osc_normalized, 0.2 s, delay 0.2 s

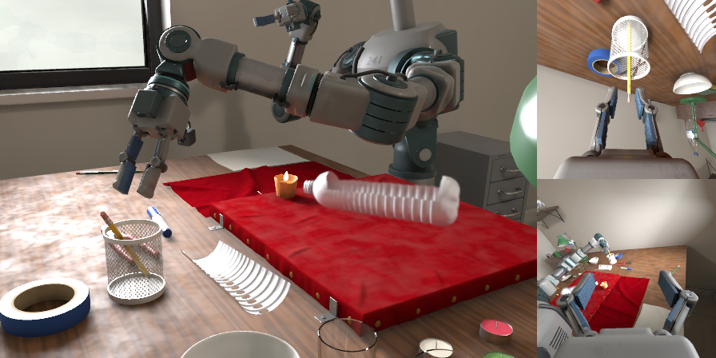R 346 -242 1133, 65 76 -7, 72 -64 -27, 96. L 664 534 900, 33 51 -79, -85 53 -1, 29. Base. Camera 592 1272 1124, -15 -95 -29, -99 16 1

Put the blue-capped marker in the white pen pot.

[0.000, 0.000, 0.000, 0.000, 0.000, 0.000, -1.00, -0.018, -0.092, 0.017, -0.123, -0.146, 0.027, -0.05, 0.000, 0.000, 0.000]
